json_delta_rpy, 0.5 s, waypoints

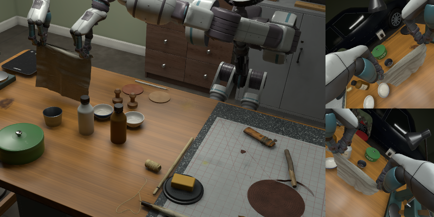R 747 -631 1157, 0 1 -100, 99 17 0, 0, tips 16 45 154, 26 58 153, 6 64 154. L 748 -441 1157, 0 0 -100, -98 17 0, 0, tips 20 -47 154, 29 -63 155, 6 -62 154. Camera 1947 360 1840, -78 -31 -54, -40 91 6

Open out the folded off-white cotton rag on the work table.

{"right": {"position": {"x": 4.0, "y": -3.7, "z": 6.8}, "rotation": {"roll": -0.2, "pitch": -0.1, "yaw": 0.0}, "thumb": {"thumb_x": 8.5, "thumb_y": 28.6, "thumb_z": -10.3}, "index": {"index_x": 2.6, "index_y": -13.2, "index_z": -5.9}, "middle": {"middle_x": -0.1, "middle_y": -6.4, "middle_z": -2.8}}, "left": {"position": {"x": 5.2, "y": 0.5, "z": 7.5}, "rotation": {"roll": 0.2, "pitch": -0.2, "yaw": -0.7}, "thumb": {"thumb_x": 4.4, "thumb_y": -28.2, "thumb_z": -10.9}, "index": {"index_x": 0.0, "index_y": 19.1, "index_z": -7.8}, "middle": {"middle_x": 0.5, "middle_y": 7.3, "middle_z": -3.8}}}
